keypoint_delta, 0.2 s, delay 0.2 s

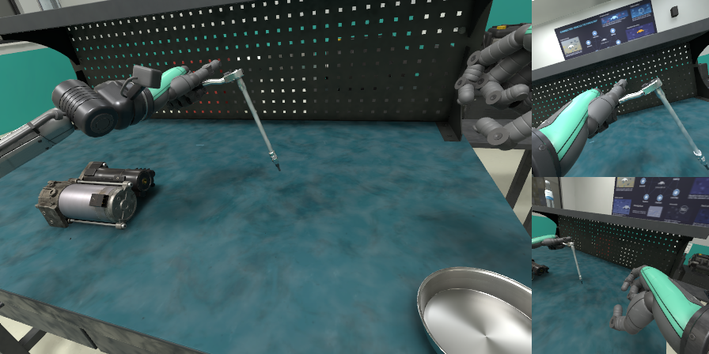R 196 118 281, -51 78 36, 9 -36 93, 17, tips 17 25 107, 17 70 108, 6 44 74, -10 40 66, -21 39 60. L -121 151 535, 55 69 48, -9 62 -78, 0, tips 64 -96 79, 23 -42 58, 5 -39 52, -12 -38 47, -29 -40 45. Head 19 13. Camera 1158, -5 51 86, 99 10 0

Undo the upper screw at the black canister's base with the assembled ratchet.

R500499500499503496500499504t500500500i500500500m500500500r500500500l500500500 L514465501444524511452524510t500500500i500497498m499496500r500498498l500499499 E500500
